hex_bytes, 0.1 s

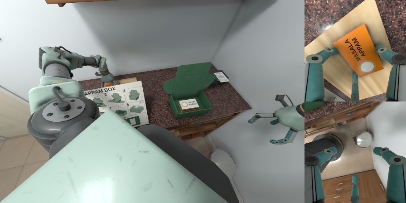R 527 457 165, 1 100 0, 83 -1 -56, 101, tips 0 -59 147, 51 29 147, -51 29 146. L -343 639 587, 0 100 -1, -20 1 98, 94, tips 0 61 146, 44 -26 146, -46 -27 146. Base. Head 37 55. Camera 1485, 0 82 57, 100 0 0

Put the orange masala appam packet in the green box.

80080080080080080048B8008008008008008008008008008008008008008008009DC8007D37FF7B58257E683D82A7F3800800800800800
